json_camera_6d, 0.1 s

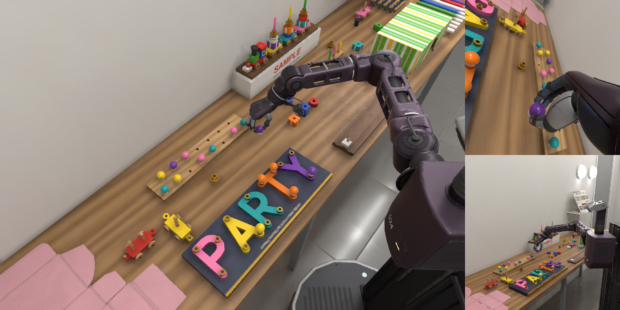R 89 -89 1155, 0 61 79, -96 21 -16, 18, tips 13 22 105, 20 52 105, 5 54 105, -8 34 50, -18 33 45. Base. Camera 994, -1 -61 -79
{"arm": {"position": [0.089, -0.089, 1.155], "rotation": [0.263, 0.766, -0.586, -0.965, 0.208, -0.162], "gripper": 0.018, "thumb": [0.013, 0.022, 0.105], "index": [0.020, 0.052, 0.105], "middle": [0.005, 0.054, 0.105], "ring": [-0.008, 0.034, 0.050], "little": [-0.018, 0.033, 0.045]}, "base": [0.000, 0.000, 0.000]}

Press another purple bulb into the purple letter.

{"arm": {"position": [0.146, -0.076, 1.144], "rotation": [0.288, 0.759, -0.584, -0.957, 0.232, -0.171], "gripper": 0.003, "thumb": [0.014, 0.038, 0.100], "index": [0.018, 0.043, 0.103], "middle": [0.005, 0.046, 0.102], "ring": [-0.008, 0.035, 0.048], "little": [-0.018, 0.034, 0.044]}, "base": [0.000, 0.000, 0.000]}
